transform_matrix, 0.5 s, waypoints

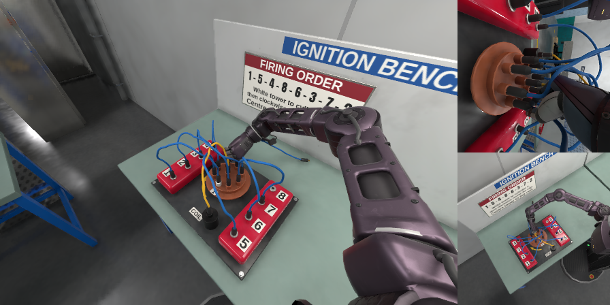R 564 -113 947, 46 53 -72, -80 60 -7, 0, tips 10 31 104, 13 48 106, 6 38 53, -9 35 47, -18 35 43. Base. Camera 126 -18 1425, 68 -15 -71, -22 -98 0
matrix: -0.396 -0.796 0.459 0.564 -0.599 0.602 0.527 -0.113 -0.696 -0.066 -0.715 0.947; gripper: 0.000; thumb: 0.010 0.031 0.104; index: 0.013 0.048 0.106; middle: 0.006 0.038 0.053; ring: -0.009 0.035 0.047; little: -0.018 0.035 0.043
base: 0.000 0.000 0.000

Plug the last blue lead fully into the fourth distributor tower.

matrix: -0.399 -0.796 0.456 0.563 -0.605 0.602 0.521 -0.114 -0.689 -0.068 -0.721 0.947; gripper: 0.013; thumb: 0.013 0.021 0.104; index: 0.013 0.058 0.105; middle: 0.006 0.036 0.061; ring: -0.009 0.034 0.054; little: -0.017 0.033 0.049
